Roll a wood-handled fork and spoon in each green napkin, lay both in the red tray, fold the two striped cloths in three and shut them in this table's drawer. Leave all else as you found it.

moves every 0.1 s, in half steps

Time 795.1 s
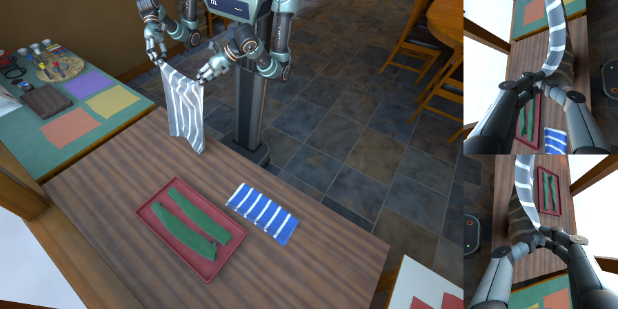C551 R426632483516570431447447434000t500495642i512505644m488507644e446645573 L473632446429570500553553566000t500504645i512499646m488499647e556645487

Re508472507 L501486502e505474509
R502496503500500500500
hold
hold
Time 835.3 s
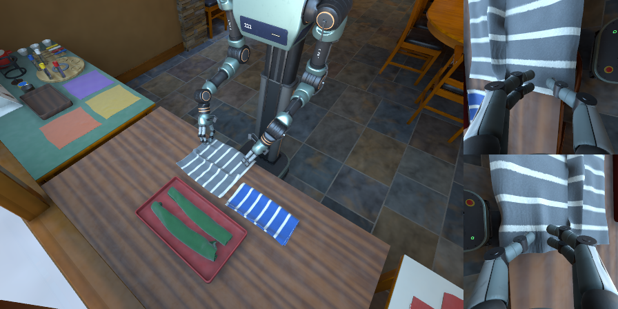C551 R471731457509583444444458429020t500481646i512517647m488518647e513659549 L523731422450586488556543571019t500518646i512482647m488482647e599658488

R509482511494500502500t500494501i500502500m500501500 L506484508499502506500t500510502m500499500
R511474514494500502500m500501500 L506476508498502504500t500507501
R512472516t500501500 L505474506497500505500t500498499
R509482511497500502500t500503499 L504482505498500504500t500495499
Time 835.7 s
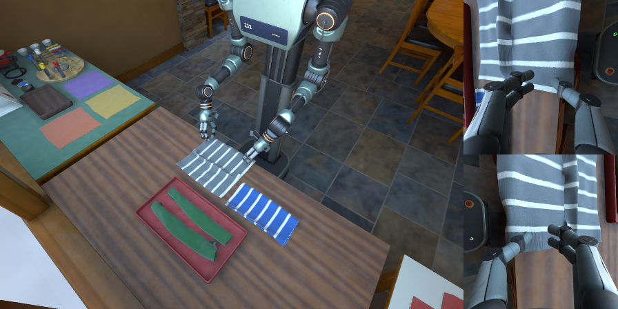C551 R473727460507581442444455430025t500477646i512519647m488519647e517658553 L524727423447584487555546570026t500525647i512481647m488482647e602657491

Lt500494499
Rt500502499 L500498500t500497499
hold
R500498500
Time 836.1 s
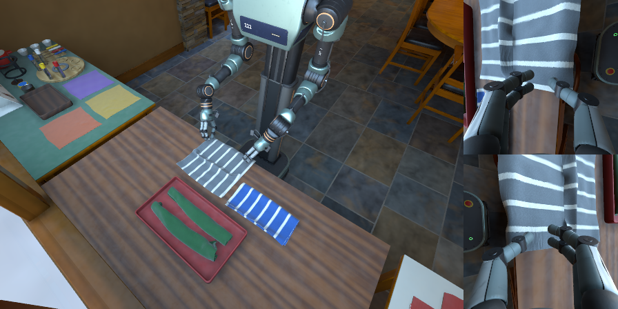C551 R473726460507581441444454431022t500479645i512519647m488519647e518657553 L524727423447584487555546570022t500520646i512481647m488481647e602657491

hold
hold
L500500500
hold
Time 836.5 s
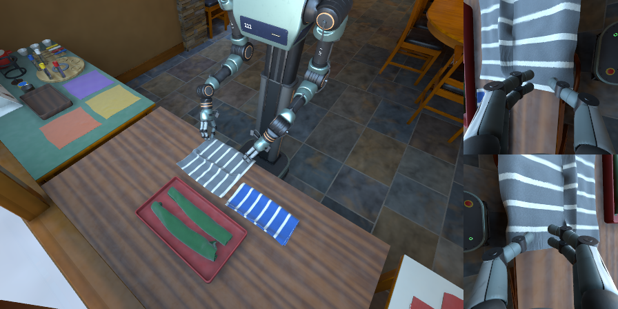C551 R473726460507581441444454431022t500479645i512519647m488519647e518657553 L524727423447584487555546570022t500520646i512481647m488481647e602657491

hold
hold
R508494517491498505500t500498500i500502500m500502500 L506492508492500506500t500502500i500498500m500498500
R515492532483498511500t500496500i500504500m500504500 L514486517486502514500t500503500i500496500m500496500
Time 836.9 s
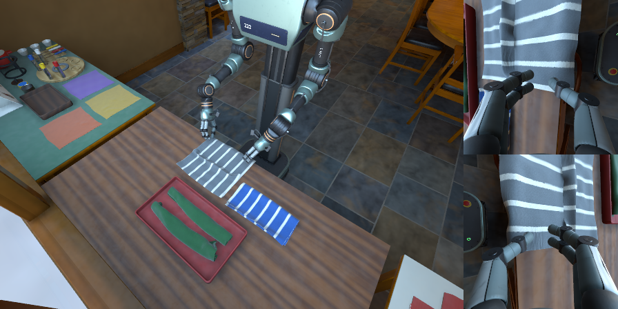C551 R474726461506579439446451432024t500479645i512520647m488519647e518657555 L524726424445582485554549568024t500521646i512481647m488481647e603656492

R522492544478498515500 L522488528481502518500t500503500
R528496544477498516500t500497500i500503500m500504500 L527494534479502519500t500503500i500497500m500497500
R533508545474498518500t500494500i500506500m500506500 L531508539476502522500t500506500i500493500m500493500
R535520544471498521500t500497500i500504500m500504500 L532520541473502524500t500503500i500497500m500497500
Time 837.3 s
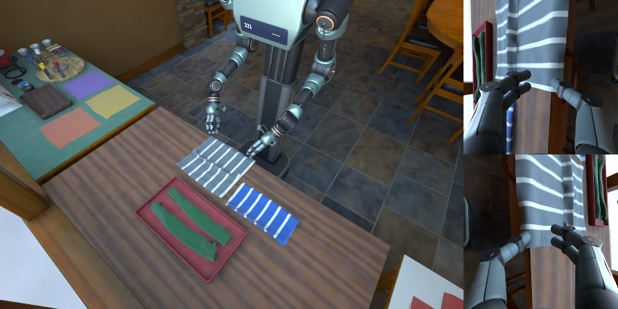C551 R480726470498567426454434441035t500473646i512525647m488525647e525652567 L529726431433570474547567558034t500526646i512475647m488475647e612651500

R523536533475500520500t500494500i500507500m500507500 L524536530475500520500t500507500i500493500m500493500
R510544515481502515500 L514544514481498515500
R500532503 L504532502t500504500
R497512500497500502500 L500512497497500502500
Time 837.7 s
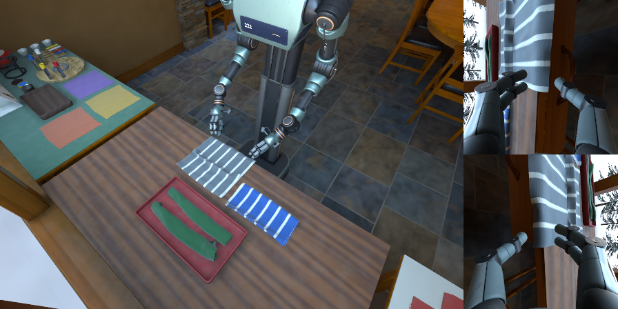C551 R482733473492558419460424450045t500469646i512530647m488530647e526651570 L532733433428560466540576551045t500532646i512470647m488470647e614650503

R499500498
hold
R502500499t500498500i500502500m500502500 L500500503t500502500i500498500m500498500
R499510496498498501500 L497510500498500501500
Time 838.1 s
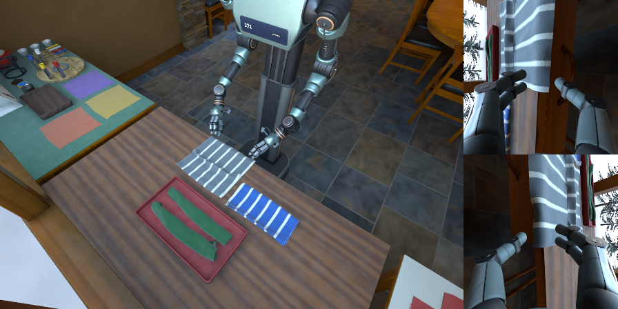C551 R482733473492558419460423450047t500468646i512531647m488531647e526651570 L532733433427560466540577550046t500532646i512469647m488469647e614650502

R494520492497498502500t500496500i500503500m500503500 L493520495497500502500t500503500i500497500m500497500
R493522491495498504500m500503500 L493522491497500502500t500503500i500497500m500497500
R493518491 L493520491496500501500
R493512491496500501500 L493512491
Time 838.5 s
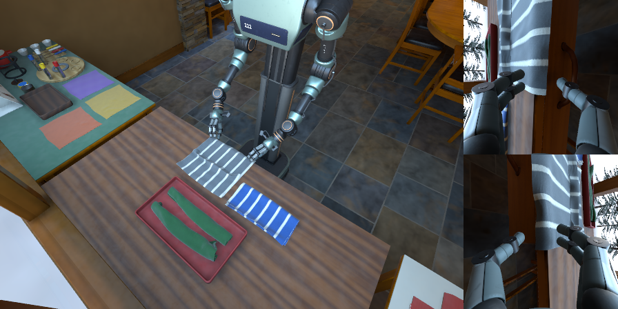C551 R481737471492556417462422451052t500465646i512533647m488534647e522653567 L530737432427558465539578549052t500535646i512466647m488466647e612652500

R491506489 L493508491498500501500
R491504489500500500500 L491504489
R491502489 L491502489
R489502486 L489500486
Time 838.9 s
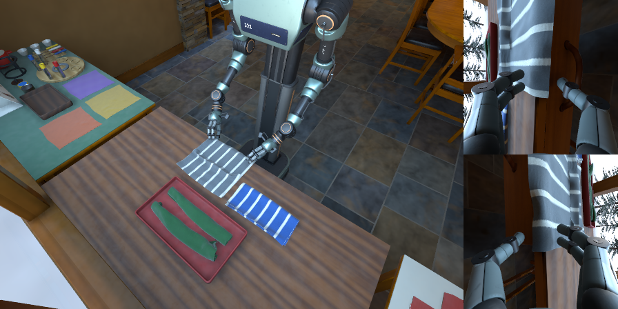C551 R479738469492555417462421452052t500465646i512534647m488534647e520654565 L529738429426557465538579548052t500535646i512466647m488466647e610653497

R489500486 L488500484
R490500487 L489500486
R491498489t500501500i500499500m500499500 L493500491t500499500i500501500m500501500
R495496494t500504499i500496499m500497499 L496496495t500498500
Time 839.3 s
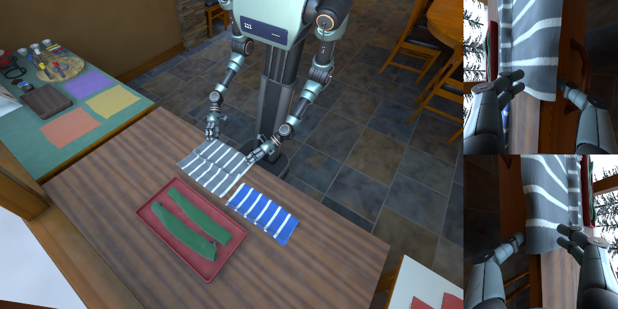C551 R476738466492555417462421452052t500465645i512533647m488534647e518655563 L526738426426557465538579548052t500535646i512466647m488466647e608654495

R500494500t500503500i500497500m500497500 L500492500t500497500i500503500m500503500
R504490505t500506499i500495499m500495499 L502490503t500495499i500504499m500505499
R504488505t500511498i500491498m500491499 L504490505t500497500
R502488503502500499500t500518495i500486496m500486497 L502490503502500499500t500494499i500505499m500505499
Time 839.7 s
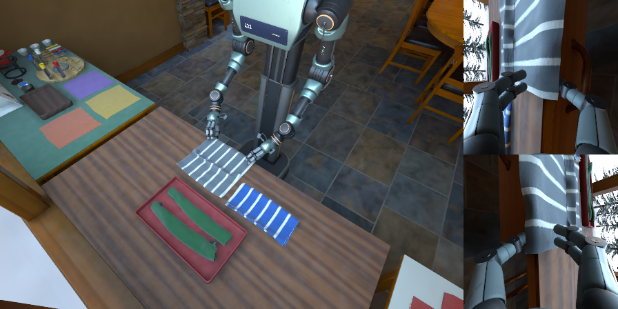C551 R477737466492555417462421451036t500473644i512526645m488527646e519655564 L527737427426558465538579548044t500531645i512470646m488471646e609654496

R501492502503500498500t500513497i500489498m500490498 L502490503503500498500t500498500i500503500m500502500
R501492502503500498500t500495502i500504502m500503501 L502492503505500496500t500495499i500504500m500504500
R500492500503500498500i500507503m500505503 L502492503t500498500m500502500
R500492500503500498500t500491503m500505502 L501494502503500498500t500496500m500503500
